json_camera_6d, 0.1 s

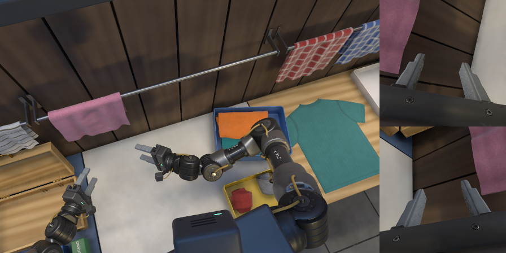R -188 100 1091, -89 -23 39, -15 -66 -74, 58. L -371 185 1051, 23 -74 63, 14 66 73, 58. Camera 1284, 0 -42 -91
{"right": {"position": [-0.188, 0.100, 1.091], "rotation": [-0.420, 0.720, -0.552, -0.153, -0.656, -0.739], "gripper": 0.058}, "left": {"position": [-0.371, 0.185, 1.051], "rotation": [0.962, 0.081, -0.260, 0.142, 0.665, 0.734], "gripper": 0.058}}

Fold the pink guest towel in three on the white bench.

{"right": {"position": [-0.195, 0.100, 1.090], "rotation": [-0.424, 0.776, -0.467, -0.069, -0.542, -0.838], "gripper": 0.058}, "left": {"position": [-0.382, 0.185, 1.049], "rotation": [0.978, 0.127, -0.166, 0.071, 0.542, 0.837], "gripper": 0.058}}
